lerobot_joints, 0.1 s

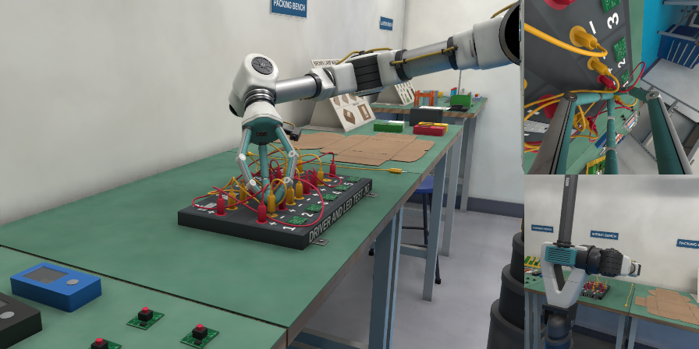R joints 83 18 -89 82 -58 64 111, 450 211 850, -41 61 -67, -31 60 74, 1, tips 0 -2 197, 9 3 199, -8 3 199. Torso joints 252. Base. Camera 107 947 1102, 42 -87 -25, -90 -44 1
{"j1.pos": 82.7, "j2.pos": 18.4, "j3.pos": -89.3, "j4.pos": 81.7, "j5.pos": -58.2, "j6.pos": 64.1, "j7.pos": 111.0, "grip.pos": 0, "thumb_x.pos": 0.0, "thumb_y.pos": -1.8, "thumb_z.pos": 196.8, "index_x.pos": 9.1, "index_y.pos": 3.2, "index_z.pos": 198.8, "middle_x.pos": -8.4, "middle_y.pos": 2.9, "middle_z.pos": 199.2, "t1.pos": 252.4, "forward.pos": 0.0, "left.pos": 0.0, "turn_left.pos": 0.0}

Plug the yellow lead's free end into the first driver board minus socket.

{"j1.pos": 82.4, "j2.pos": 18.4, "j3.pos": -89.5, "j4.pos": 81.6, "j5.pos": -58.4, "j6.pos": 63.9, "j7.pos": 110.8, "grip.pos": 3, "thumb_x.pos": 0.0, "thumb_y.pos": 5.7, "thumb_z.pos": 194.1, "index_x.pos": -7.9, "index_y.pos": -4.8, "index_z.pos": 191.8, "middle_x.pos": 9.6, "middle_y.pos": -6.1, "middle_z.pos": 191.2, "t1.pos": 252.3, "forward.pos": -0.1, "left.pos": 0.0, "turn_left.pos": 0.0}
